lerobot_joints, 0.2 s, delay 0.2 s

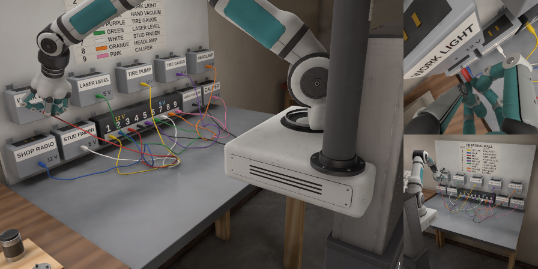R joints -25 42 73 -19 40 -142, 771 272 235, 48 -1 -88, -88 1 -48, 14, tips 0 28 100, 25 -8 108, 8 1 140, -9 2 142, -25 -8 109. Torso joints 752. Base. Camera -221 740 526, 60 -71 -36, -78 -63 -5
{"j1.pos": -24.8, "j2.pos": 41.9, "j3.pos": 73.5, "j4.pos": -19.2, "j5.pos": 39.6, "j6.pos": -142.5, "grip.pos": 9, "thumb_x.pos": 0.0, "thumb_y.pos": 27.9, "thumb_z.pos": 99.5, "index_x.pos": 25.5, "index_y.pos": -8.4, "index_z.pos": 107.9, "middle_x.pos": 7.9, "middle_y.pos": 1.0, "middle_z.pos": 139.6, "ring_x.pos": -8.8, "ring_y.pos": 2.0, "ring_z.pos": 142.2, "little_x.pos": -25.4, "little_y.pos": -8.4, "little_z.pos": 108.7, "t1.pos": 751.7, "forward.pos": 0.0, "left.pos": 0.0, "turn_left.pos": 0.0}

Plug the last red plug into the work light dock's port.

{"j1.pos": -24.9, "j2.pos": 41.9, "j3.pos": 73.6, "j4.pos": -19.5, "j5.pos": 39.2, "j6.pos": -142.2, "grip.pos": 0, "thumb_x.pos": 0.0, "thumb_y.pos": 27.9, "thumb_z.pos": 99.6, "index_x.pos": 25.0, "index_y.pos": -8.0, "index_z.pos": 108.3, "middle_x.pos": -1.0, "middle_y.pos": 0.3, "middle_z.pos": 136.0, "ring_x.pos": 0.4, "ring_y.pos": 0.3, "ring_z.pos": 138.3, "little_x.pos": -25.5, "little_y.pos": -8.0, "little_z.pos": 109.5, "t1.pos": 751.7, "forward.pos": 0.1, "left.pos": 0.0, "turn_left.pos": 0.0}
